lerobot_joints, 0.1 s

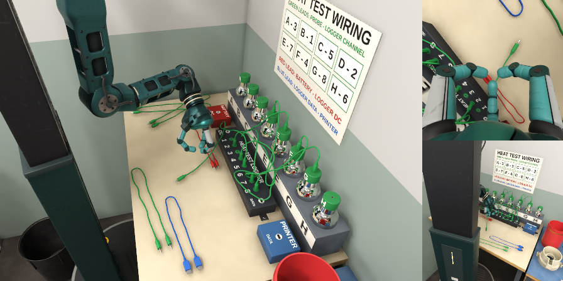R joints -10 -11 100 -55 -96 -96, 293 -90 108, -11 -27 -96, -17 95 -25, 20, tips 0 -18 136, 16 9 136, -16 9 136. Torso joints 837. Base. Camera -55 -745 797, 39 65 -65, 86 -51 1
{"j1.pos": -9.8, "j2.pos": -11.1, "j3.pos": 100.5, "j4.pos": -54.6, "j5.pos": -96.2, "j6.pos": -95.6, "grip.pos": 14, "thumb_x.pos": 0.0, "thumb_y.pos": -18.3, "thumb_z.pos": 136.2, "index_x.pos": 15.9, "index_y.pos": 9.2, "index_z.pos": 136.3, "middle_x.pos": -16.4, "middle_y.pos": 9.4, "middle_z.pos": 136.2, "t1.pos": 836.6, "forward.pos": 0.0, "left.pos": 0.0, "turn_left.pos": 0.0}

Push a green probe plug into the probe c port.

{"j1.pos": -6.0, "j2.pos": -7.9, "j3.pos": 95.7, "j4.pos": -47.4, "j5.pos": -94.3, "j6.pos": -111.5, "grip.pos": 14, "thumb_x.pos": 0.0, "thumb_y.pos": -18.6, "thumb_z.pos": 135.9, "index_x.pos": 15.4, "index_y.pos": 8.8, "index_z.pos": 136.8, "middle_x.pos": -16.1, "middle_y.pos": 9.4, "middle_z.pos": 136.1, "t1.pos": 836.6, "forward.pos": 0.0, "left.pos": 0.0, "turn_left.pos": 0.0}
